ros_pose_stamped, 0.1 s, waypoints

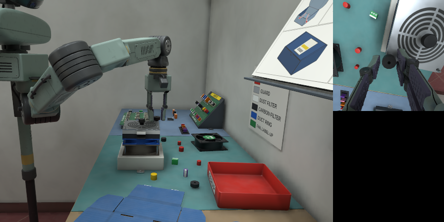R 621 33 154, 0 0 -100, -97 -23 0, 32. Base. Camera 592 -880 366, 7 98 -21, 100 -6 3
pose: {position: {x: 0.6214, y: 0.0335, z: 0.1539}, orientation: {x: -0.785, y: 0.619, z: 0.001, w: 0.002}}
gripper: {position: 0.0322}
base: {forward: 0.0000, left: 0.0000, turn_left: 0.000}

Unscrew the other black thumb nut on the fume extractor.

pose: {position: {x: 0.6217, y: 0.0336, z: 0.1531}, orientation: {x: -0.701, y: 0.713, z: 0.001, w: 0.002}}
gripper: {position: 0.0172}
base: {forward: -0.0005, left: -0.0002, turn_left: 0.000}
